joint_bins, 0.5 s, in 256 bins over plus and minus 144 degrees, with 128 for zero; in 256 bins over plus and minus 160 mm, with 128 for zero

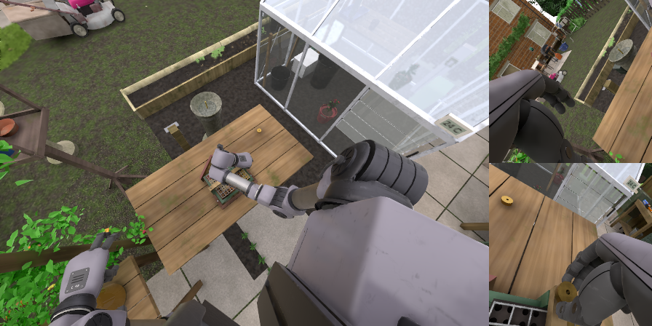R joints 5 -5 78 -34 -107 129, 355 -327 117, 1 0 -100, -64 -77 0, 22, tips 14 27 124, 22 65 126, 5 63 125, -12 43 56, -28 39 52. L joints 11 5 135 32 -96 -33, 480 201 422, 34 -2 -94, -63 74 -24, 72, tips 15 -4 124, 24 -90 126, 5 -90 125, -11 -40 66, -27 -38 59. Torso joints 667. Base. Head -60 69. Camera 188 -48 954, 18 -31 -93, -87 -50 0

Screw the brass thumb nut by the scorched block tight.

129 128 128 129 127 130 63 126 116 131 129 135 130 128 134 130 128 128 128 128 129 127 128 128 128 128 128 128 190 128 128 128 128 128 128 128 128 128 128 128 128 128 128 128 128 128 128 128 128 128
